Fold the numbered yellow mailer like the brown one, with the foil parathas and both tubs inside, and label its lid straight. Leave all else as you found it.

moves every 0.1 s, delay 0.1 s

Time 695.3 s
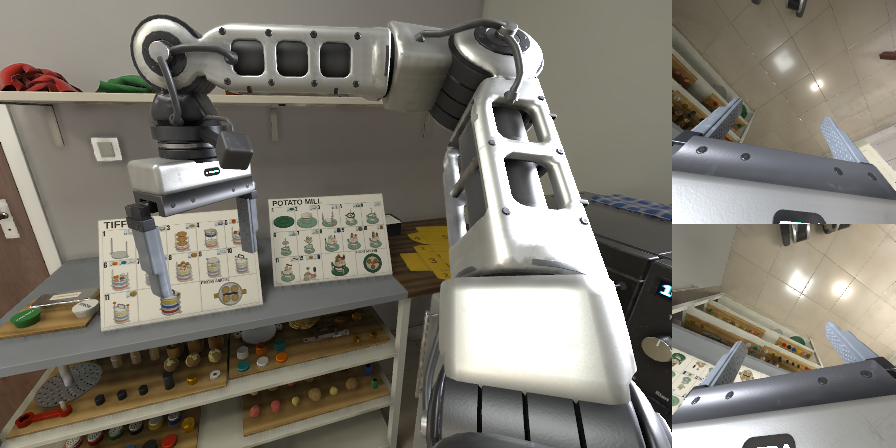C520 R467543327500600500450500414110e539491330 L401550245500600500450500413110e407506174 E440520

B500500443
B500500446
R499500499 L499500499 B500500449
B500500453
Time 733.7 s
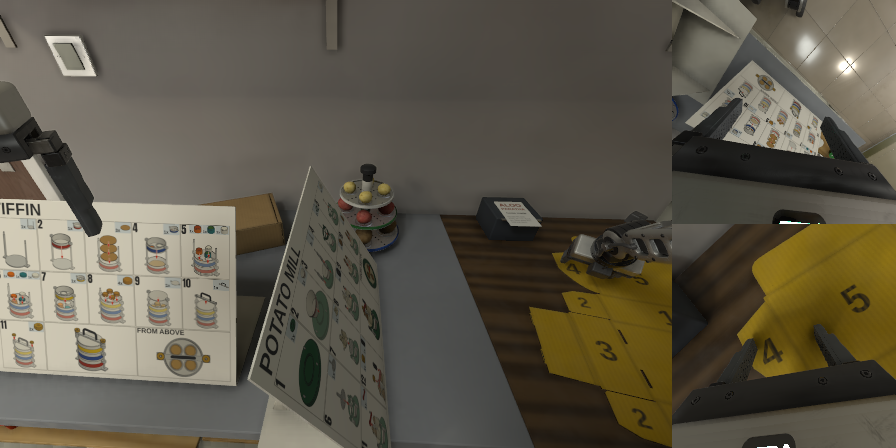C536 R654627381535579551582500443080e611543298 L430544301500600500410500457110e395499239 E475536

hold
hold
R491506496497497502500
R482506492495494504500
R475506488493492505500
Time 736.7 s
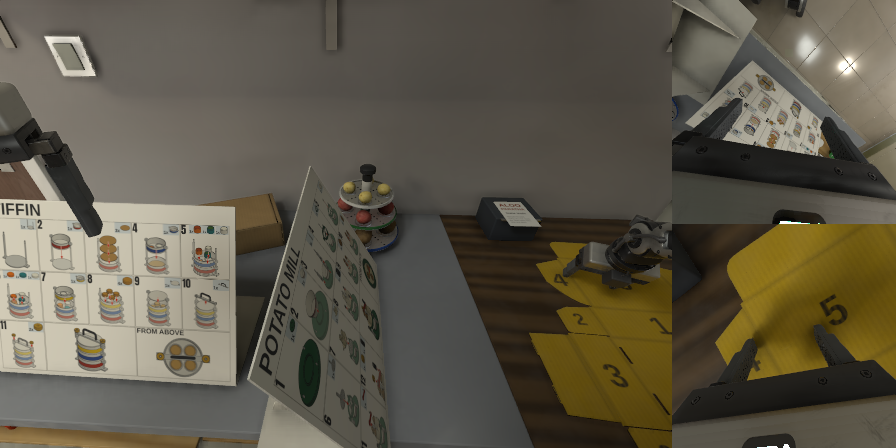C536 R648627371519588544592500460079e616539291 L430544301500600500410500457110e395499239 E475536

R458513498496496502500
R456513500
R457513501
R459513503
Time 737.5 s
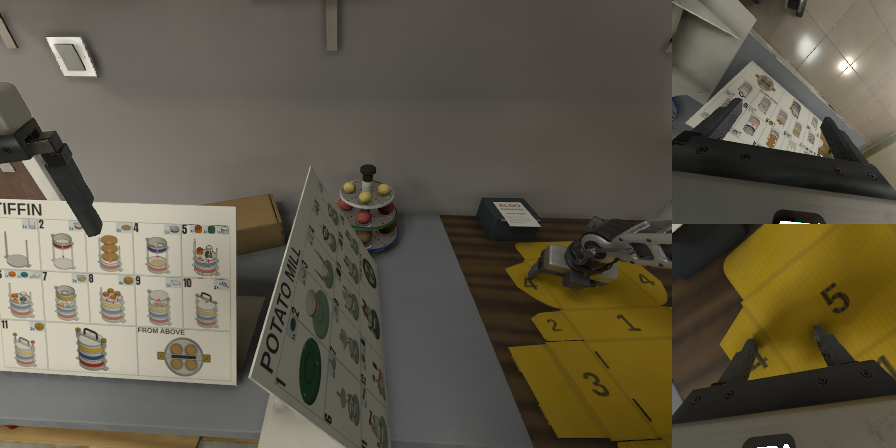C536 R627627370517589543593500463078e618536289 L430544301500600500410500457110e395499240 E475536

R486512502
hold
hold
R493501499494496503500
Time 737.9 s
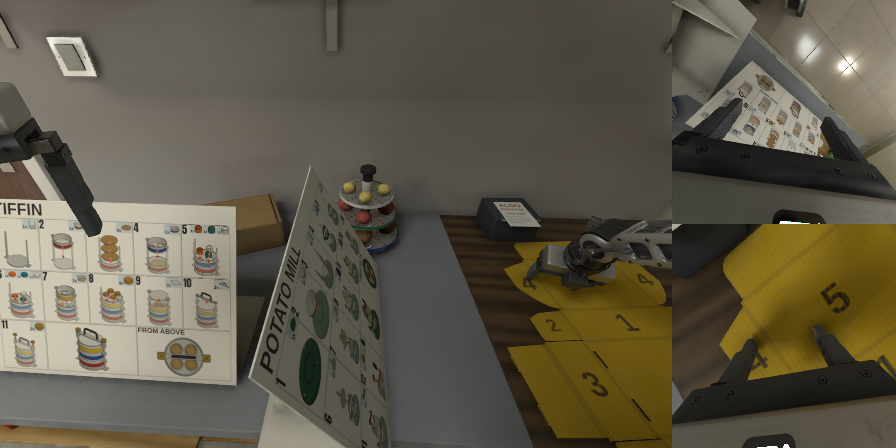C536 R627627370517589542593499463079e618536289 L430544301500600500410500457110e395499240 E475536

R497492494489495504490
R496491483486495504500
R487494472484495505478
R482499466483495505500 L501500500
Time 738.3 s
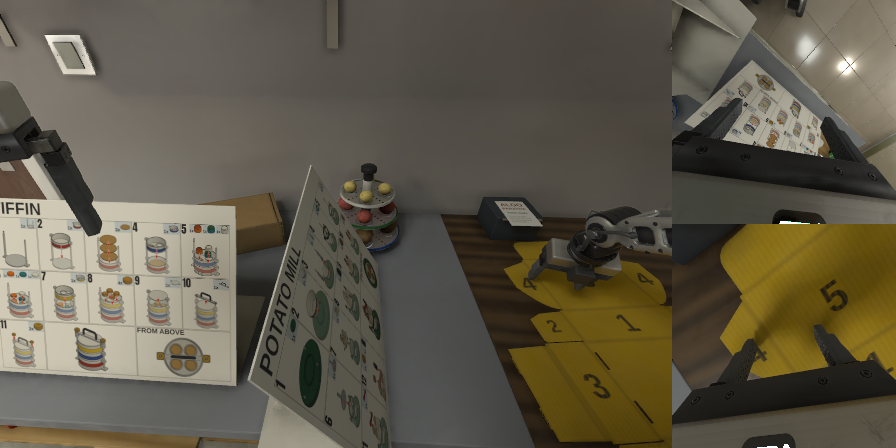C536 R625625366511595531595499468080e619535287 L430544301500600500410500457110e395499239 E475536

R482501466484495504468
R482500466484495504500
R482499466483495504460 L499500499
R482498466483496504486
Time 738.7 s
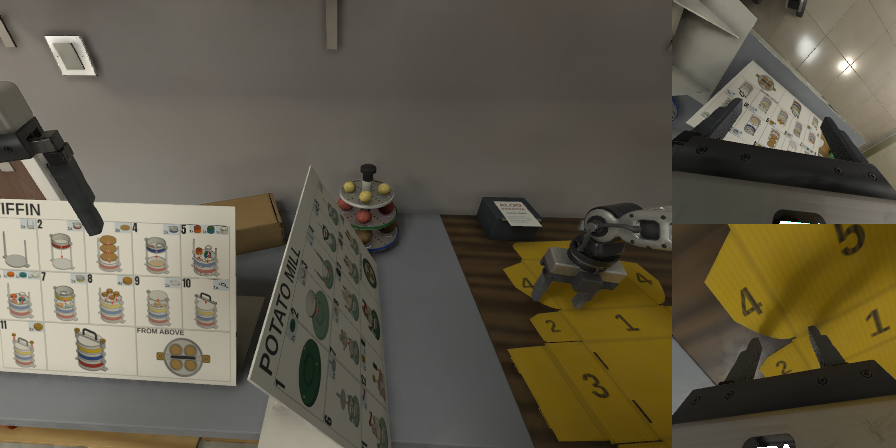C536 R617625351503600507597499476050e620534285 L431544301500600500410500457110e395499239 E475536

R482497466483496504486
R483496465483495504500
R483496465484495504500
R483502465483497504500
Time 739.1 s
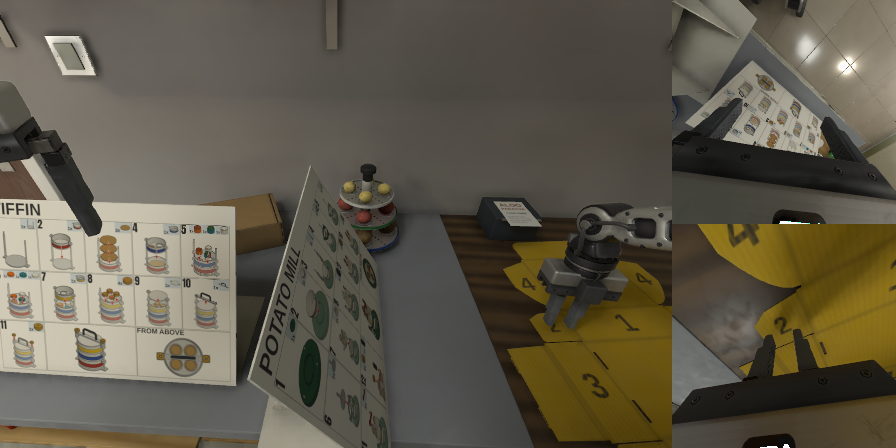C536 R610623336498598482599499483026e620533284 L430544301500600500410500457110e395499239 E475536

R485510468484499503500
R491514481490499501500
R497513493496500500497
R499511499
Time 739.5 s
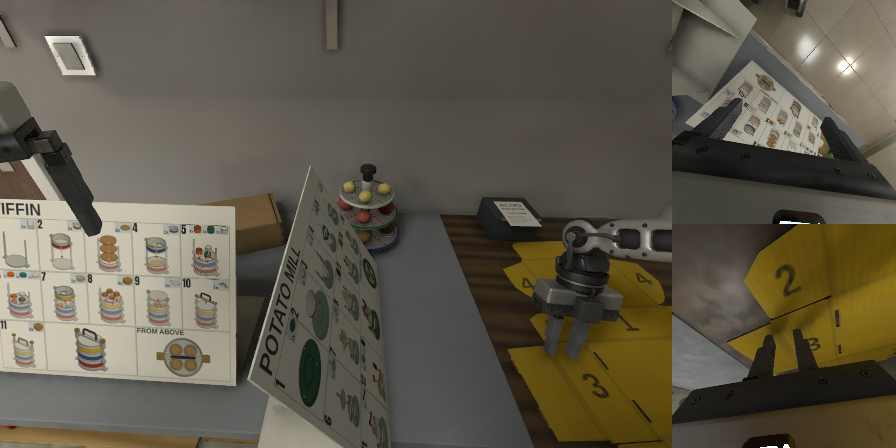C536 R604626323495592462599500487026e619535286 L430544301500600500410500457110e395499239 E475536

R498510501
R488511501
R477511502
R466511503
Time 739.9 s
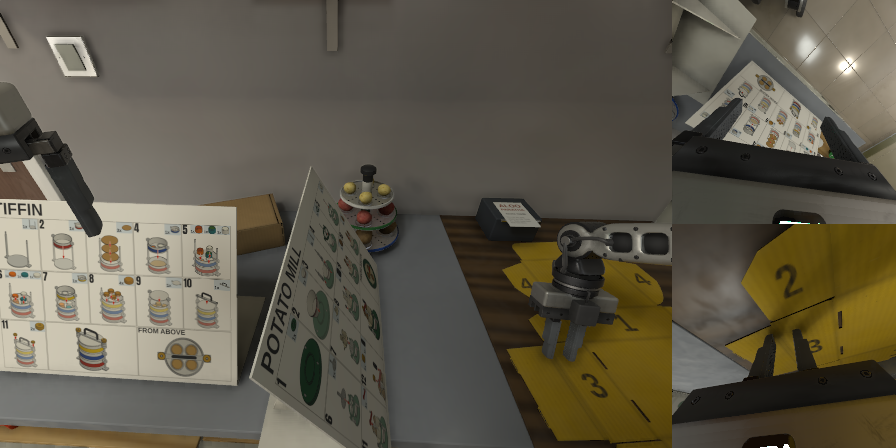C536 R604628324496592461599498486024e619536288 L430544301500600500410500457110e395499240 E475536

R459511503501499503505
R459512503
R461512502
R459512502
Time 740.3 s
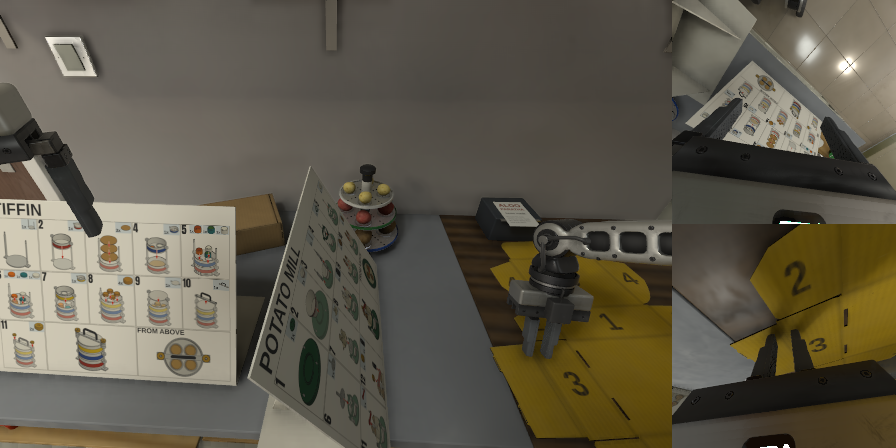C536 R593627325497592461599497486021e617537291 L430544301500600500410500457110e395499240 E475536

R458512502
R459511502
R462511502
R472512500
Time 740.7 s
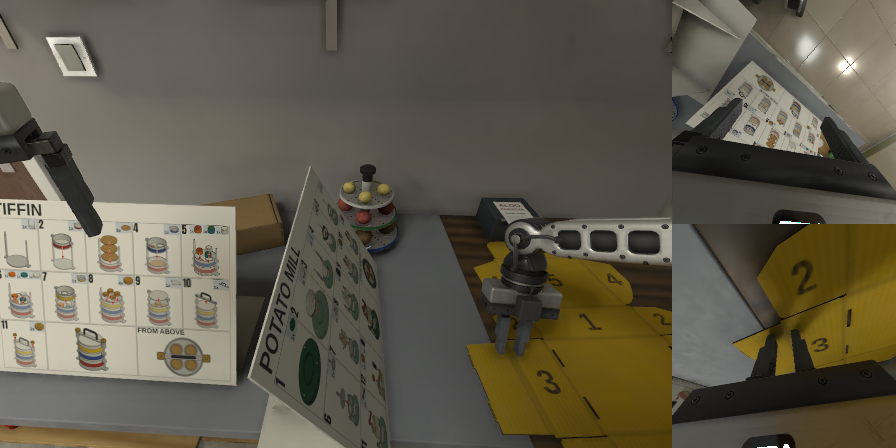C536 R581627326497592462599498486021e614539295 L430544301500600500410500457110e395499240 E475536

hold
R489511499
hold
R490511499
R484511499e494502508
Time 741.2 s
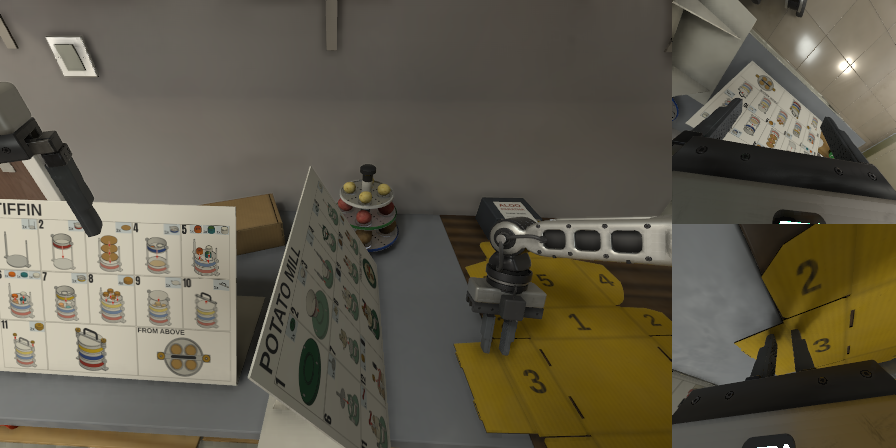C536 R576627326496592462599498486021e613540296 L430544301500600500410500457110e395499240 E475536

R476511499
R468511499
R465511499
R464511500
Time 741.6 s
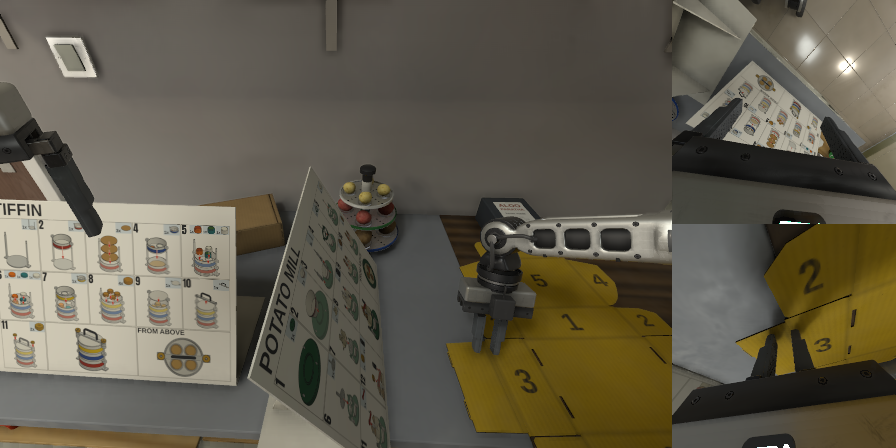C536 R570627327496592462599498486021e611541299 L430544301500600500410500457110e395499240 E475536

R463511500
R463511500
R463511499
R463511499
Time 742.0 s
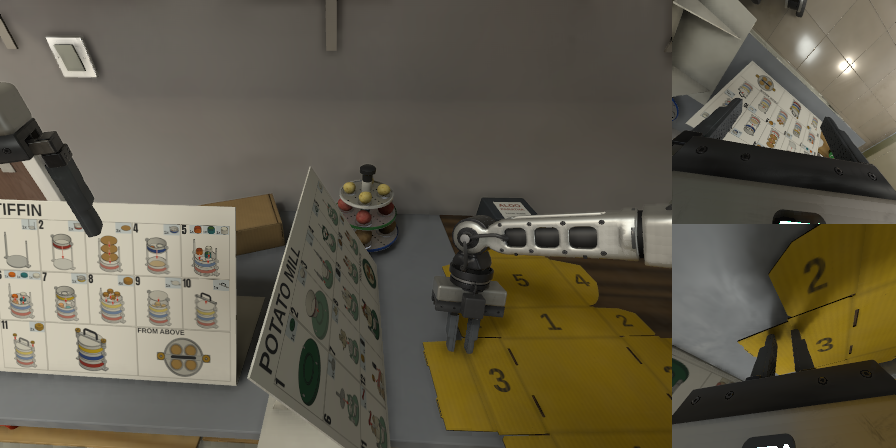C536 R558627327496592462599498486021e606543304 L430544301500600500410500457110e394499240 E475536

R463511499
R464511500
R466511499
R475511499
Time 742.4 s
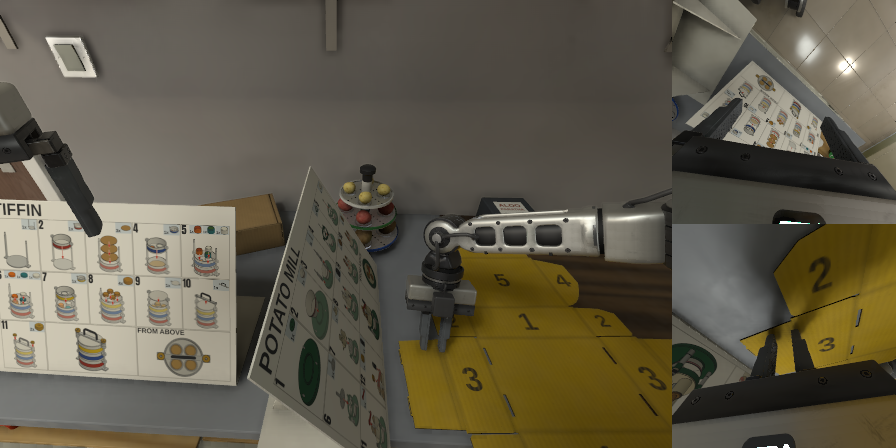C536 R546627328496592462599498486021e600546309 L430544301500600500410500457110e394499240 E475536

hold
R492511498
hold
R494508498
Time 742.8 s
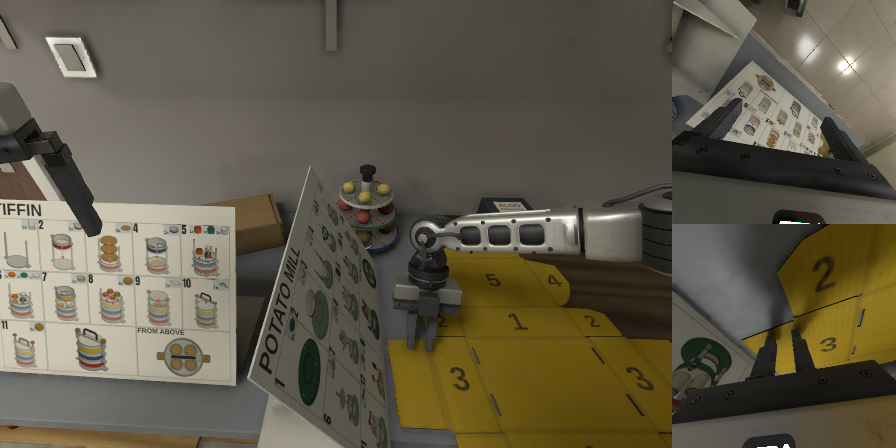C536 R542628328496592462599498486022e597547311 L430544301500600500410500457110e394499240 E475536

R497492499
R500472500500499501504
R503457503502499497500e507481498
R502453503503499495500
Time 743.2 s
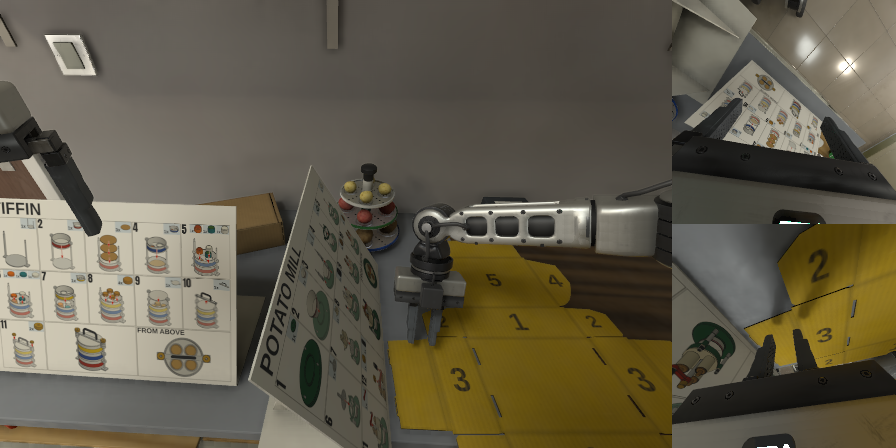C536 R542619327496592462599499487026e599545310 L430544301500600500410500457110e395499239 E475536

R498453503504498494500 L501501501
R492454502504498493503 L501501501
R486454502504498493500 L500501500
R484455501504497493500
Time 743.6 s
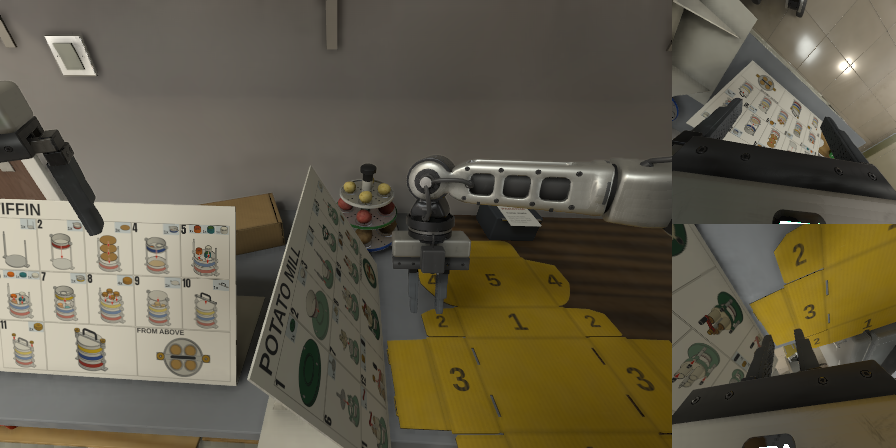C536 R540599329506595468599490489029e599538310 L431543301500600500410500457110e395499239 E475536

R484457501504497493500
R485458502504497492504
R482457503505497491500e474477515
R478456503505497491500e469464514 L499500500
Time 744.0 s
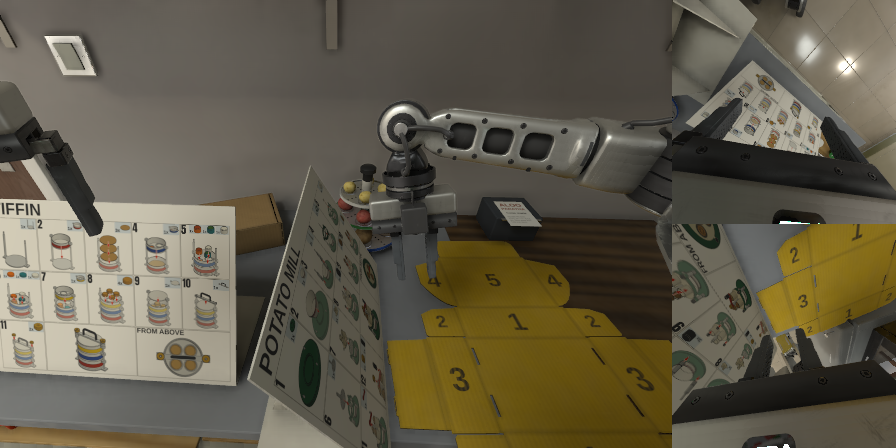C536 R533580329518595475598479492033e591532316 L431544301500600500410500457110e395499239 E475536

R475457503505497491500e464457511
R473460503505497491504e460455507
R470466503505497491500e456454502
R468473503505497491500e452456497
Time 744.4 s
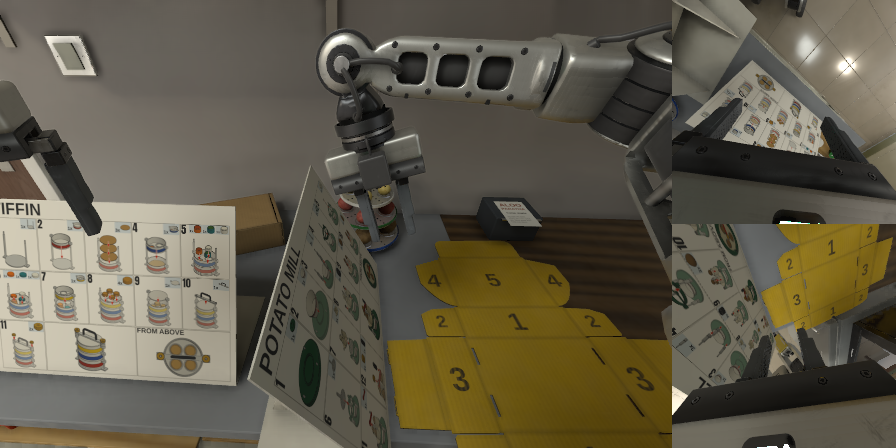C536 R522561331532593484594467495037e576515321 L430543301500600500410500457110e395499239 E475536

R464482503505498492500e448462494
R460489503505498493500e444468490
R456493502504497493500e439474486
R453494502504497494500e439488487
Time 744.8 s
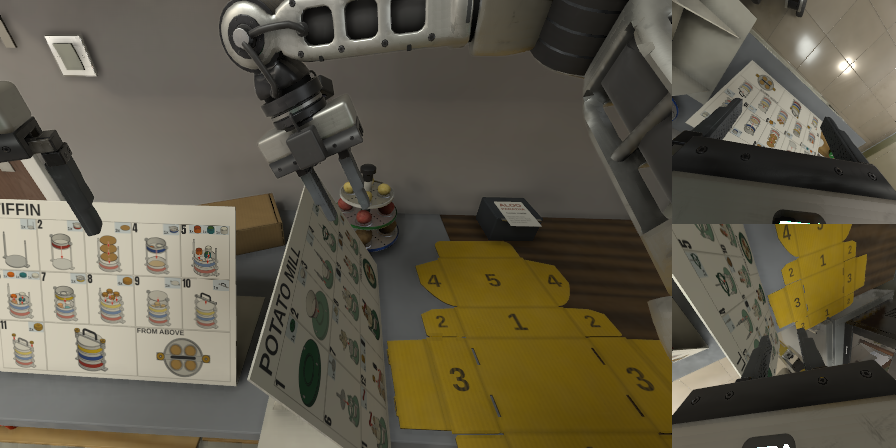C536 R505554332544589492589456495037e554498318 L430543301500600500410500457110e395499239 E475536

R457498504504498495500
R464505504503499496500
R475514504 L501500500
R484519502
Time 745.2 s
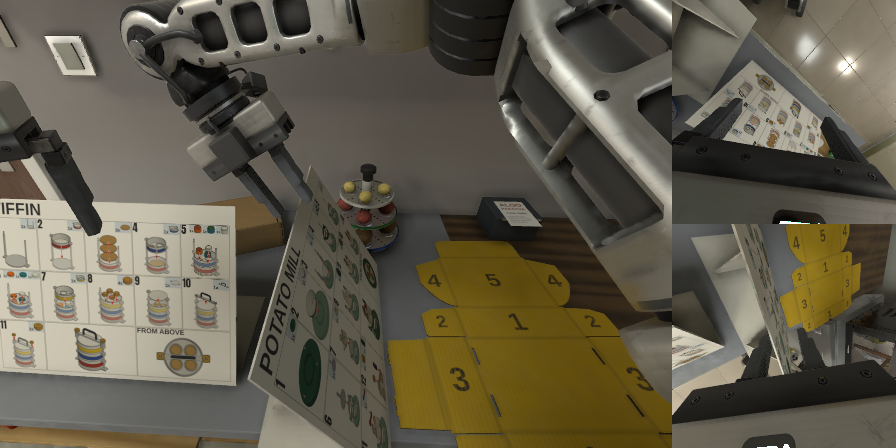C536 R488554333551586497586449495037e530497314 L430543301500600500410500457110e395499239 E475536

R493514501
R498505500
hold
R500500500
R501502500500500500497
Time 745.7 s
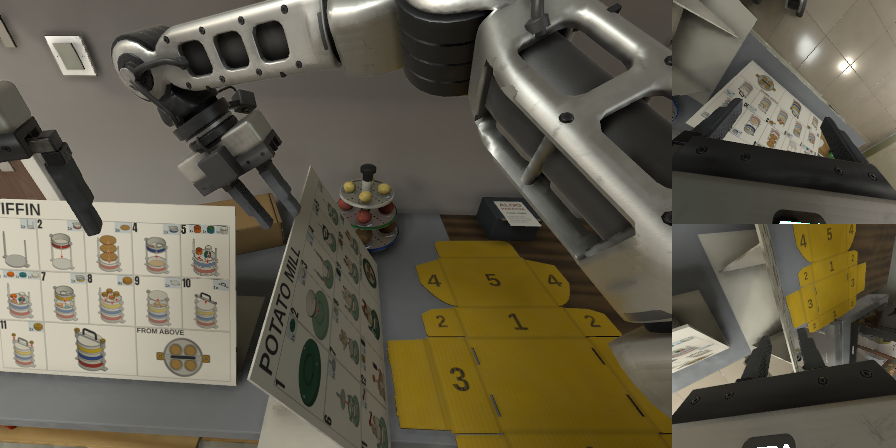C536 R485559334551586497586449495037e525500314 L431543301500600500410500457110e395499239 E475536

R508514500
R516527499500500500490
R517529499
R514524499500500500476
